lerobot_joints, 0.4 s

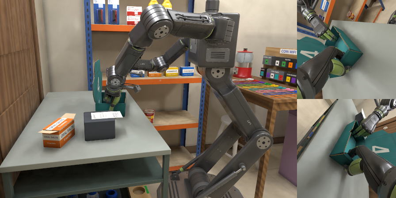R joints 40 30 -52 94 -119 59 127, 503 -65 30, 37 -2 -93, 1 100 -2, 9, tips 15 38 123, 23 61 123, 6 61 123, -10 44 56, -22 41 51. L joints 97 36 -139 90 -20 16 71, 499 142 23, 32 -1 -95, 8 100 1, 3, tips 17 -35 125, 23 -54 124, 5 -52 123, -10 -44 55, -22 -41 51. Torso joints 422. Base. Camera 343 1208 372, -2 -97 -26, -100 2 2
{"right_j1.pos": 40.1, "right_j2.pos": 30.0, "right_j3.pos": -52.0, "right_j4.pos": 93.6, "right_j5.pos": -118.6, "right_j6.pos": 58.7, "right_j7.pos": 126.6, "right_grip.pos": 9, "right_thumb_x.pos": 14.6, "right_thumb_y.pos": 37.6, "right_thumb_z.pos": 122.9, "right_index_x.pos": 22.5, "right_index_y.pos": 61.1, "right_index_z.pos": 123.1, "right_middle_x.pos": 6.5, "right_middle_y.pos": 61.4, "right_middle_z.pos": 122.9, "right_ring_x.pos": -10.2, "right_ring_y.pos": 44.3, "right_ring_z.pos": 56.2, "right_little_x.pos": -21.7, "right_little_y.pos": 41.4, "right_little_z.pos": 51.0, "left_j1.pos": 96.7, "left_j2.pos": 35.7, "left_j3.pos": -138.6, "left_j4.pos": 89.9, "left_j5.pos": -19.9, "left_j6.pos": 16.3, "left_j7.pos": 71.2, "left_grip.pos": 4, "left_thumb_x.pos": 16.6, "left_thumb_y.pos": -34.7, "left_thumb_z.pos": 125.0, "left_index_x.pos": 23.5, "left_index_y.pos": -54.3, "left_index_z.pos": 124.3, "left_middle_x.pos": 4.8, "left_middle_y.pos": -52.0, "left_middle_z.pos": 123.4, "left_ring_x.pos": -10.1, "left_ring_y.pos": -43.8, "left_ring_z.pos": 55.2, "left_little_x.pos": -21.8, "left_little_y.pos": -41.3, "left_little_z.pos": 51.0, "t1.pos": 422.0, "forward.pos": 0.0, "left.pos": 0.0, "turn_left.pos": 0.0}

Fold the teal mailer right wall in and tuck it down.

{"right_j1.pos": 39.3, "right_j2.pos": 30.4, "right_j3.pos": -50.7, "right_j4.pos": 92.4, "right_j5.pos": -114.0, "right_j6.pos": 56.7, "right_j7.pos": 122.6, "right_grip.pos": 0, "right_thumb_x.pos": 17.6, "right_thumb_y.pos": 73.8, "right_thumb_z.pos": 103.3, "right_index_x.pos": 21.3, "right_index_y.pos": 51.2, "right_index_z.pos": 119.6, "right_middle_x.pos": 5.9, "right_middle_y.pos": 51.5, "right_middle_z.pos": 118.4, "right_ring_x.pos": -10.1, "right_ring_y.pos": 43.4, "right_ring_z.pos": 56.3, "right_little_x.pos": -21.4, "right_little_y.pos": 41.7, "right_little_z.pos": 51.8, "left_j1.pos": 93.7, "left_j2.pos": 36.2, "left_j3.pos": -136.7, "left_j4.pos": 88.1, "left_j5.pos": -19.6, "left_j6.pos": 17.4, "left_j7.pos": 69.8, "left_grip.pos": 0, "left_thumb_x.pos": 18.8, "left_thumb_y.pos": -65.3, "left_thumb_z.pos": 111.8, "left_index_x.pos": 21.4, "left_index_y.pos": -44.5, "left_index_z.pos": 119.9, "left_middle_x.pos": 5.1, "left_middle_y.pos": -43.3, "left_middle_z.pos": 118.6, "left_ring_x.pos": -9.9, "left_ring_y.pos": -42.6, "left_ring_z.pos": 56.4, "left_little_x.pos": -21.3, "left_little_y.pos": -41.3, "left_little_z.pos": 51.2, "t1.pos": 421.5, "forward.pos": 0.0, "left.pos": -0.1, "turn_left.pos": 0.0}
